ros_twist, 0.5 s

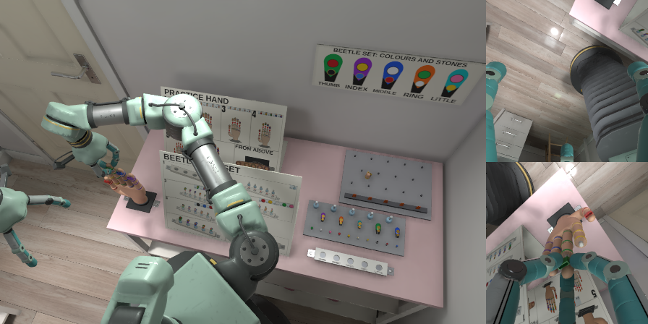R 563 -111 257, -1 -4 -100, 82 -57 1, 12, tips 0 -14 147, 10 6 146, -13 8 147. L 442 100 397, 0 0 -100, 0 -100 0, 142, tips 0 82 147, 71 -41 147, -71 -41 147. Base. Camera -131 -108 1149, 41 -28 -87, -68 -73 -8

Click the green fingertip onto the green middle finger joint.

right_twist: {linear: {x: -0.001, y: -0.002, z: 0.014}, angular: {x: 0.00, y: 0.00, z: 0.00}}
right_gripper: {position: 0.000}
right_thumb: {thumb_x: 0.000, thumb_y: 0.000, thumb_z: 0.000}
right_index: {index_x: 0.000, index_y: 0.000, index_z: 0.000}
right_middle: {middle_x: 0.000, middle_y: 0.000, middle_z: 0.000}
left_twist: {linear: {x: -0.001, y: 0.000, z: 0.000}, angular: {x: 0.00, y: 0.00, z: 0.00}}
left_gripper: {position: 0.142}
left_thumb: {thumb_x: 0.000, thumb_y: 0.000, thumb_z: 0.000}
left_index: {index_x: 0.000, index_y: 0.000, index_z: 0.000}
left_middle: {middle_x: 0.000, middle_y: 0.000, middle_z: 0.000}
cmd_vel: {linear: {x: 0.000, y: 0.000}, angular: {z: 0.000}}
